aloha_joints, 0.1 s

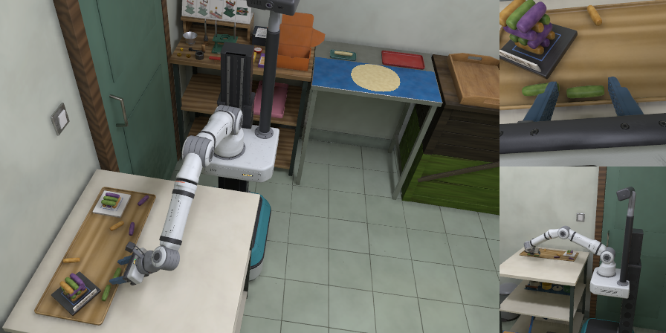R joints 5 63 59 -60 68 -66, 768 -239 875, 1 -81 -59, -100 -1 0, 65. Torso joints 450. Base. Camera 1472 268 2180, -70 -8 -71, -16 99 5
[0.084, 1.097, 1.024, -1.046, 1.191, -1.159, 0.59, 0.450, 0.000, 0.000, 0.000]

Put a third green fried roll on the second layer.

[0.085, 1.096, 1.025, -1.048, 1.187, -1.156, 0.59, 0.450, 0.000, 0.000, 0.001]
